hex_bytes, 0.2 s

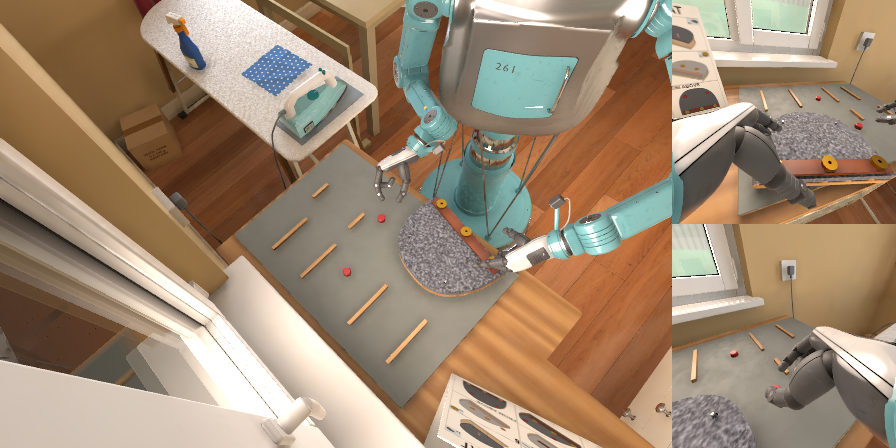R 25 951 577, -14 71 -69, -99 -5 15, 17, tips 16 22 124, 16 65 124, 6 43 73. L 257 942 410, -47 71 53, 70 -7 71, 71, tips 15 13 123, 15 -104 124, 6 -43 74. Base. Camera 1043, -11 88 47, 99 12 0

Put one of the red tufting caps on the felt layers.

7268998D97FB8F6898DA18008008007FC819805800800800800800800800800800413800800800800800800800800800800800800
